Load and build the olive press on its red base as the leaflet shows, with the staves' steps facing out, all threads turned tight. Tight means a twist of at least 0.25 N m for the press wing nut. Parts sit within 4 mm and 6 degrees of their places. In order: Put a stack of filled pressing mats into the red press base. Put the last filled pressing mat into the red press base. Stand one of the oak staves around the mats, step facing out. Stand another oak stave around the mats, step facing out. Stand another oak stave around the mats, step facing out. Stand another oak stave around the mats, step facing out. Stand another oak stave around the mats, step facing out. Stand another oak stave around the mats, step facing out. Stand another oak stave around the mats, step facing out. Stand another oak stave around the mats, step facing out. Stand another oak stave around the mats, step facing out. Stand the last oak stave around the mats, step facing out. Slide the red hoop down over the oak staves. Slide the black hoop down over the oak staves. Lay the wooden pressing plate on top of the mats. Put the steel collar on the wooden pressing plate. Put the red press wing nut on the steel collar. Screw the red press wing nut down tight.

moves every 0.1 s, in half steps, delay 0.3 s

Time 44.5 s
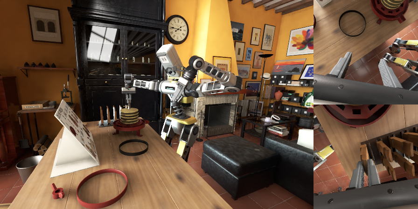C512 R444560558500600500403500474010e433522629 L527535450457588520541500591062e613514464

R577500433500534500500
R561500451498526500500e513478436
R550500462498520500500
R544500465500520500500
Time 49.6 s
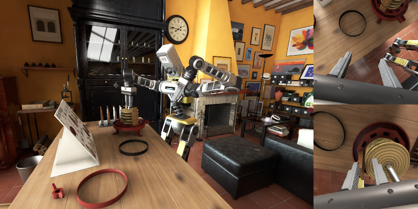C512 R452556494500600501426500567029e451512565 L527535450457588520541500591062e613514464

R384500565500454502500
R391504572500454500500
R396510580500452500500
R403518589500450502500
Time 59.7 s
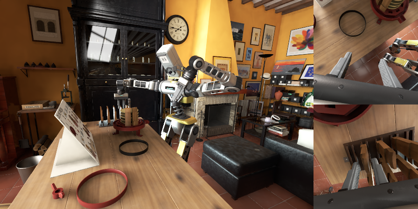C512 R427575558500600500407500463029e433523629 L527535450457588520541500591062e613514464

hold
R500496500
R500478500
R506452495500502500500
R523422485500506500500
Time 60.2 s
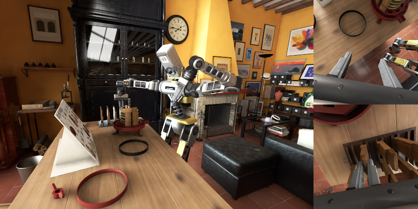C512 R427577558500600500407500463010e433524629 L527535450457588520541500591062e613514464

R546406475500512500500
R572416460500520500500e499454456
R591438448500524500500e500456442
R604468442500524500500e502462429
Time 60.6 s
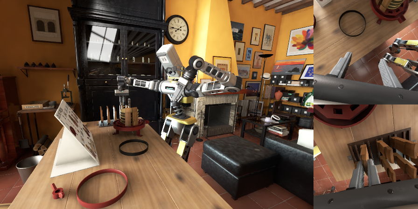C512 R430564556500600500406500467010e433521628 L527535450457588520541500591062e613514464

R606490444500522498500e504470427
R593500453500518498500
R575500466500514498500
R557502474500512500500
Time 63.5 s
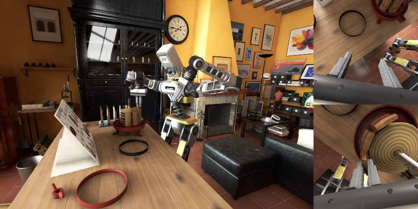C512 R471560507500600500403500525010e446507574 L527535450457588520541500591062e613514464

R500512500
R500510500
R500508502
hold
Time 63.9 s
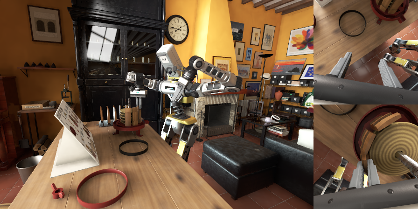C512 R471563506500600500403500525010e445509574 L527535450457588520541500591062e613514464

hold
R500504500
hold
R500500500500500500500
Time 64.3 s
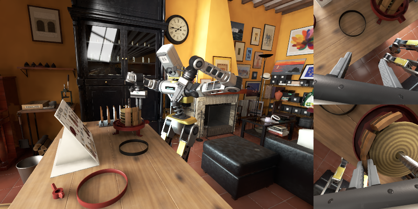C512 R471563507500600500403500525010e445509574 L527535450457588520541500591062e613514464

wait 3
R500500500500500500516
R500502500
hold
R500502500
R500496502
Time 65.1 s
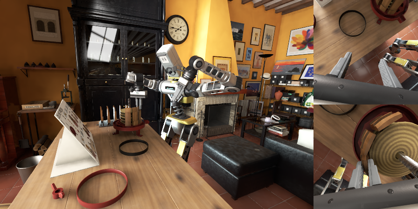C512 R471563507500600500403500525026e445509574 L527535450457588520541500591062e613514464

R500478502
R497458512500500500503
R493450543
R482454574500498500500
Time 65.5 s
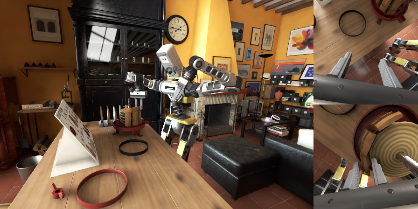C512 R471563507500600500403500525026e445509574 L527535450457588520541500591062e613514464

R469462598500494500500
R453472606502488500500
R430482598502476500500
R409492585502464500500
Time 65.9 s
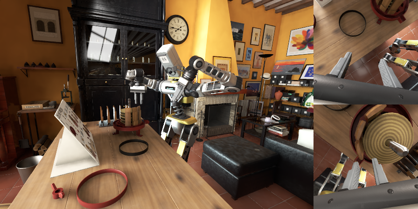C512 R469554515500600499403500525029e442505583 L527536450457588520541500591062e613514464

R397500574502456500500
R390504564502454500500e490524578
R387510555500458500500e495524563
R386522545500462500500e497524545
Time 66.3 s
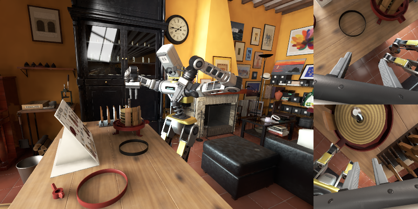C512 R454549536500600500400500508029e435507605 L527535450457588520541500591062e613514464

R385536531500468502500
R385548515500476502500
R393558498500484502500
R408560488500490502500
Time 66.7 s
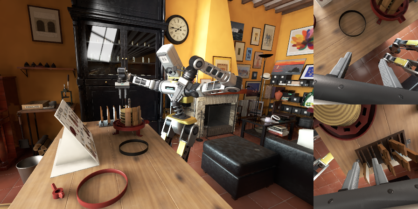C512 R430552548501600500403501476029e433513619 L527535450457588520541500591062e613514464

R434548485
R458532486
R481514490
hold
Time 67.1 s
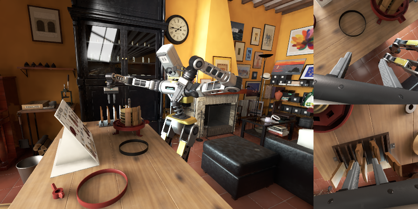C512 R407563549501600500407500464029e432519616 L527535450457588520541500591062e613514464

hold
R502500500500500500500
hold
hold
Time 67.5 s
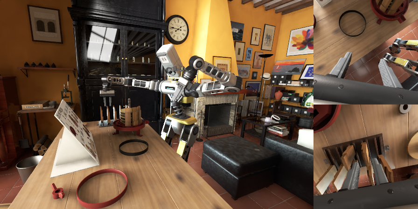C512 R401568548500600500407500463029e432520613 L527535450457588520541500591062e613514464

R500508498
R500520498
R500532500
R500542500
R498536500
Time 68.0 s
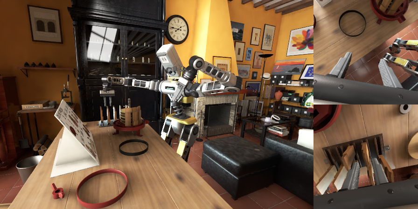C512 R401568548500600500407500463029e432520613 L527535450457588520541500591062e613514464

R500522500500500500471
R500510500
hold
hold
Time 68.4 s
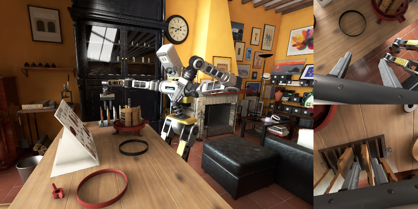C512 R401576547500600500407500463029e431524613 L527535450457588520541500591062e613514464

hold
R500486500
R500466498500502500500
R509434487500522500500
R521406472500548500500
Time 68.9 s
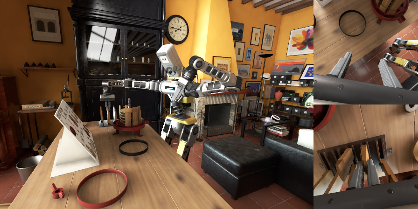C512 R401577547500600500407500463010e431524613 L527535450457588520541500591062e613514464

R533394456500574500500
R542398447500594500500e515442450
R546404441500602500500
R546410439500606500500
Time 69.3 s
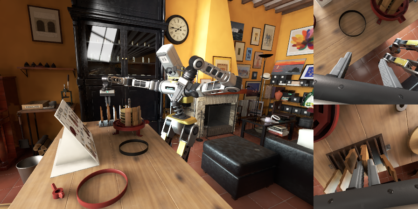C512 R402567546500600500403500475010e432519610 L527535450457588520541500591062e613514464

R551422434500606500500
R557436429500606500500
R560454423500606500500
R565470414500606500500
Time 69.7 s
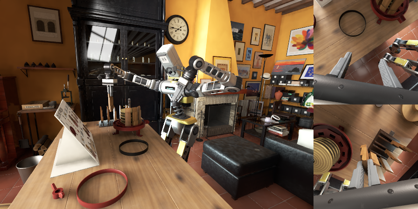C512 R413542532500600500415500552010e436507598 L527535450457588520541500591062e613514464

R569486410500606500500
R572496406500604500500
R565518414500594500500
R555544430500578500500
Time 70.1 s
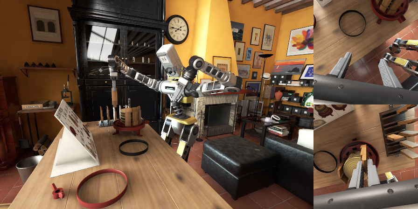C512 R424532518500600500468500595010e445500581 L527535450457588520541500591062e613514464

R533578456498550500500
R514608480498522500500
R502600496
R500570502
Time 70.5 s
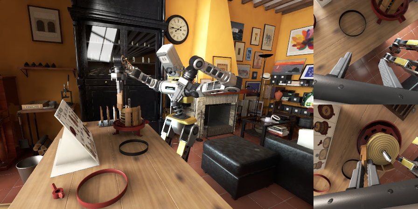C512 R441535497500600501545500589010e456501564 L528536450457588520541500591062e613514464

R500536502500500500500
R500514500
hold
hold
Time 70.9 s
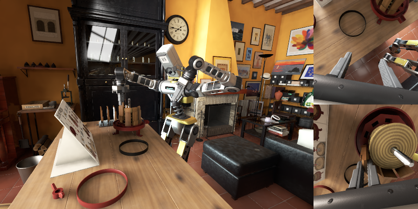C512 R442555495500600500554500584010e451509566 L527535450457588520541500591062e613514464

hold
R500500502
R500502502
R500506502
R500510500
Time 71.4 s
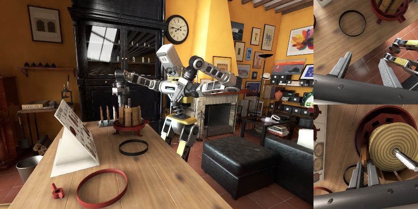C512 R442557495500600500554500584010e451510566 L527535450457588520541500591062e613514464

R500512500
R500512500
R500512500
R500510500
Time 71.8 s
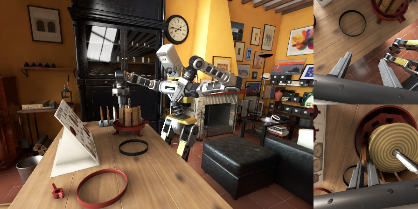C512 R442559495500600500554500584010e450510566 L527535450457588520541500591062e613514464

R500510500
R500512500
R500512500
R500510500
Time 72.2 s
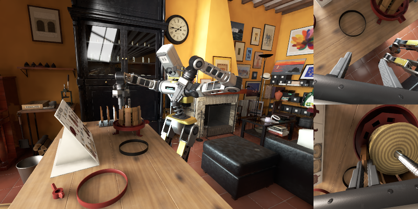C512 R442561495500600500554500584010e450512567 L527535450457588520541500591062e613514464

R502506500
hold
hold
R500502500500500498516
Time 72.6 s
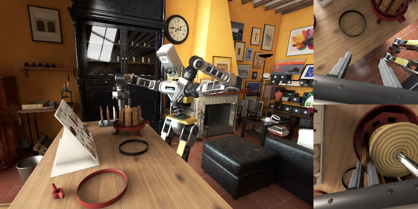C512 R442563495500600500554500584010e449513567 L527535450457588520541500591062e613514464

hold
hold
hold
R500496500
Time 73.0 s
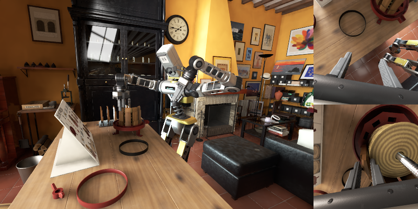C512 R442564495500600500554500584026e449513567 L527536450457588520541500591062e613514464

R500482502
R498466504500502500500
R487462526500508500503
R474468553500516500500
R459482581500524500500
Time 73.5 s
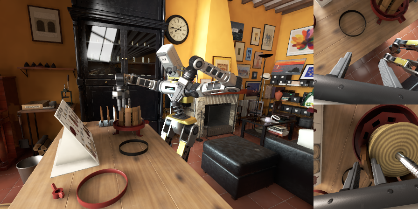C512 R442562495500600500554500584026e449512567 L527536450457588520541500591062e613514464

R451496602502530500500e455482600
R448508610502534500500e458492607
R448514610500534500500e464504609
R448524608500534500500
